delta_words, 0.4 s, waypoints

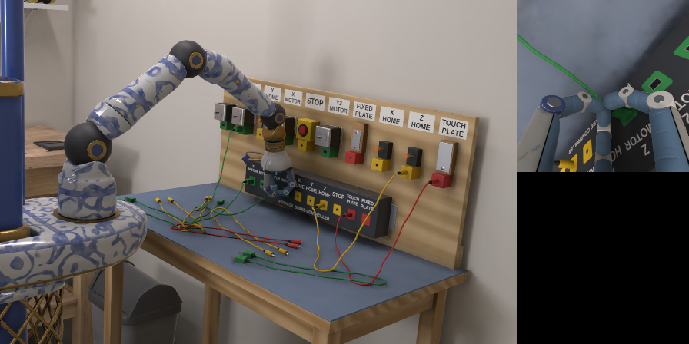R 97 511 1914, 14 98 15, 67 -21 71, 0, tips 0 -5 134, 12 3 132, -4 4 134. Base. Camera 582, 2 23 97, 100 -7 0

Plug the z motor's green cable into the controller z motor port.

R left 5 up 1 near 4 tipaway 0t500510493i489498493m512492490 B500500500
